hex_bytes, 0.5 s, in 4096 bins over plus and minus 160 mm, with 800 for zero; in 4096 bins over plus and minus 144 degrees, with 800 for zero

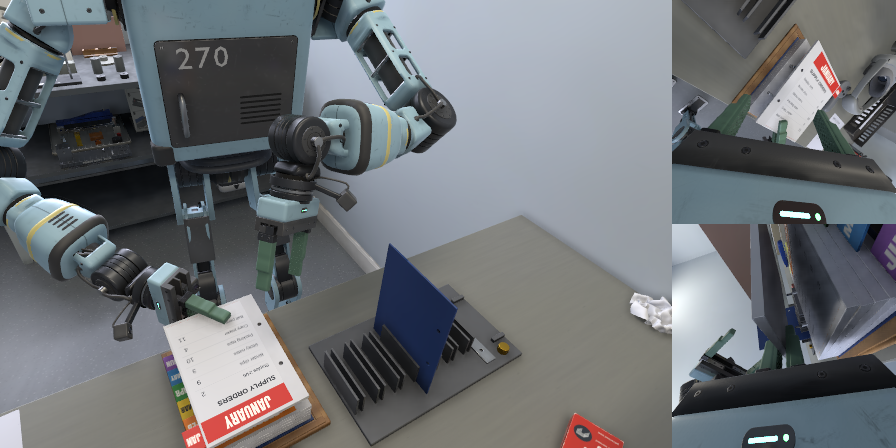R -151 555 457, 92 5 -39, -3 100 5, 7. L -55 465 476, -10 89 -44, -41 -44 -80, 88. Base. Camera 1385, 4 61 80, 100 -7 0

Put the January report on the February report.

7C184D82A804800800FFFC3A4BB4C8862928960C18800800800
